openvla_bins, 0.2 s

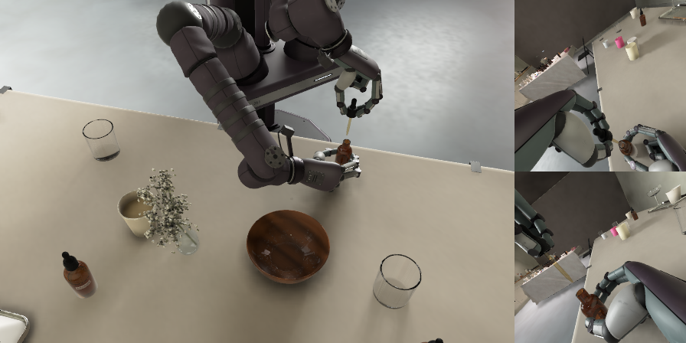R 216 -38 1053, 56 -31 77, 80 43 -42, 28, tips 16 18 140, 23 61 141, 5 61 141, -9 37 57, -23 36 52. L 214 -140 950, -1 70 71, -100 -2 0, 16, tips 15 -26 140, 23 -57 140, 6 -57 140, -9 -36 58, -23 -35 52. Camera 791, -1 -68 -73

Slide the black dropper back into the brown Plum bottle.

128 128 128 128 128 128 29 128 128 128 128 128 128 128 128 128 128 128 128 128 128 128 128 128 128 128 128 128 3 128 128 128 128 128 128 128 128 128 128 128 128 128 128 128
